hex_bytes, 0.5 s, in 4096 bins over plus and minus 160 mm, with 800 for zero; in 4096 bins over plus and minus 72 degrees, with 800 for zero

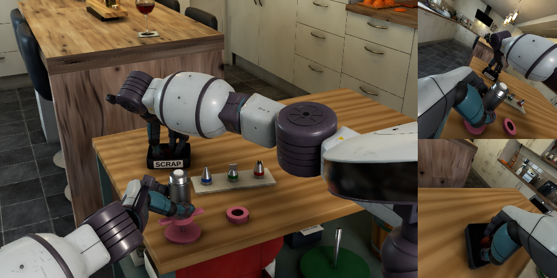R -133 622 1187, -1 100 -1, 59 1 81, 32, tips 21 30 153, 30 84 155, 5 80 154. L -81 563 852, 70 47 54, 61 0 -79, 39, tips 21 -26 153, 30 -85 155, 6 -86 154. Camera 647, -1 44 90, 100 3 0

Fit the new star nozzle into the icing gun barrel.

7FC80167E8017FF7E3B0C7FF7F880080081A800800818800800800800800800800CD0800800800800800800800800800
